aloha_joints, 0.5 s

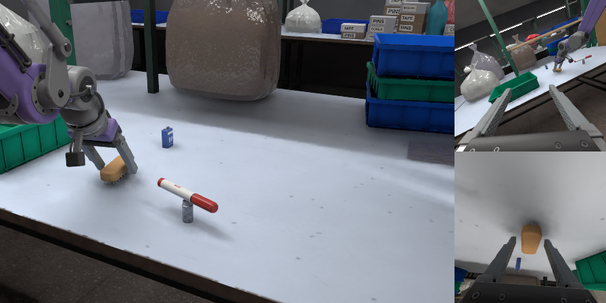R joints 33 38 134 6 47 -3, 521 -537 30, 50 -30 -81, 50 86 0, 60. L joints 8 14 154 90 64 67, 395 24 218, 56 -83 -9, -81 -51 -29, 80. Torso joints 275. Camera -337 -491 389, 89 -29 -36, -31 -95 1
[0.139, 0.236, 2.692, 1.563, 1.110, 1.161, 1.00, 0.568, 0.658, 2.335, 0.112, 0.823, -0.061, 0.75, 0.275]

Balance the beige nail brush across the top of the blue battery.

[0.139, 0.235, 2.692, 1.563, 1.110, 1.161, 1.00, 0.567, 0.654, 2.402, 0.117, 0.733, -0.065, 0.75, 0.275]
